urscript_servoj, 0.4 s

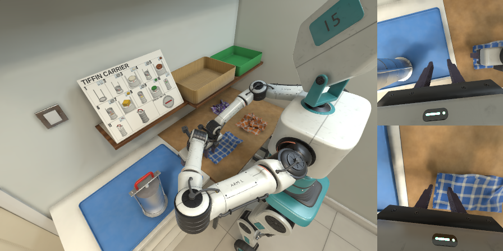R joints 85 -15 -116 65 -90 68 88, 441 108 22, 10 -5 -99, -11 -99 4, 48. L joints 111 73 -120 128 -109 65 55, 435 302 156, 34 -2 -94, -6 -100 0, 46. Torso joints 389. Base. Camera 30 641 900, 54 -49 -69, -70 -71 -5
servoj([1.4839, -0.2585, -2.0194, 1.1261, -1.5773, 1.1856, 1.5381]) # right
rq_move(159) # right
servoj([1.9298, 1.2666, -2.1021, 2.2273, -1.8944, 1.1412, 0.9648]) # left
rq_move(164) # left
set_torso([0.389])
set_base([0.000, 0.000, 0.0000])

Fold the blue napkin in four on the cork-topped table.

servoj([1.4615, -0.2659, -2.0329, 1.1060, -1.5897, 1.1692, 1.5345]) # right
servoj([1.9287, 1.2659, -2.1024, 2.2244, -1.8933, 1.1393, 0.9628]) # left
